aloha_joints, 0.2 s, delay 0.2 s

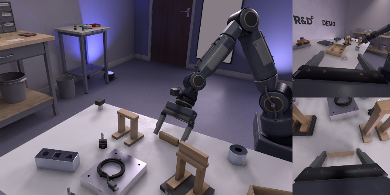R joints -77 -13 -124 110 5 14 135, 385 -560 22, 61 -21 -76, -33 -94 -1, 99. L joints 15 2 -15 125 72 78 45, 386 174 185, 45 -89 -7, -89 -45 0, 110. Torso joints 406. Base. Camera 1036 -404 493, -84 -32 -43, -37 93 3
[0.261, 0.039, -0.266, 2.186, 1.258, 1.368, 0.778, 1.00, -1.337, -0.235, -2.160, 1.918, 0.087, 0.245, 2.356, 0.90, 0.406, 0.000, 0.000, 0.000]

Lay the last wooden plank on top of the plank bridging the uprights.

[0.261, 0.039, -0.266, 2.186, 1.258, 1.368, 0.778, 1.00, -1.352, -0.240, -2.174, 1.918, 0.079, 0.240, 2.363, 0.66, 0.406, 0.000, 0.000, 0.000]
